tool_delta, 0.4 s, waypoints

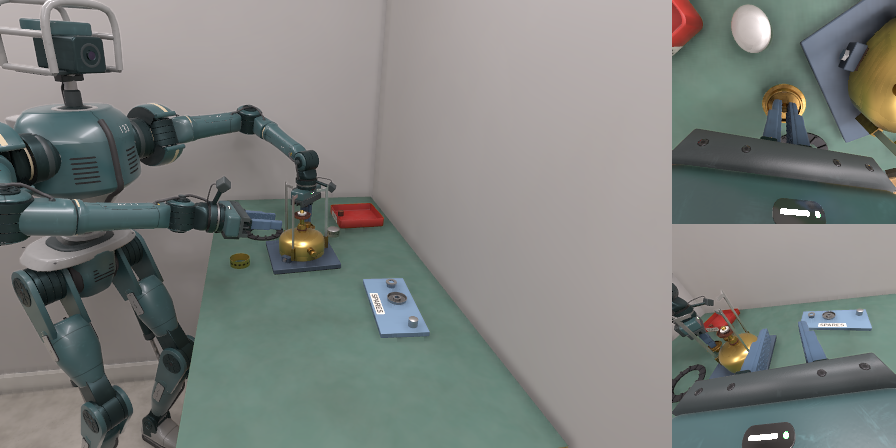R -133 388 937, 89 21 42, 43 0 -90, 40. L -79 545 1313, 0 100 0, -49 0 -87, 8. Base. Camera 590, 1 38 92, 100 -4 0

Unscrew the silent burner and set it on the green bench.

R500499500500500500500 L500500500500500500510 B500500500
